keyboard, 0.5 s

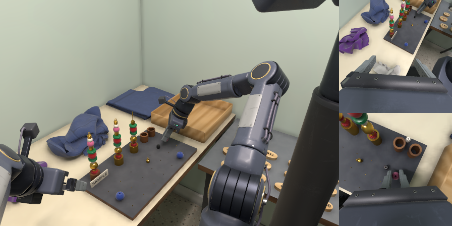R 1 654 918, -43 90 3, 7 0 100, 20. L -244 461 453, 9 76 65, 99 0 -14, 110. Camera 1489, 2 51 86, 100 -3 0

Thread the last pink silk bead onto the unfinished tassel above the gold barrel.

R> a48 r87 s22 x5
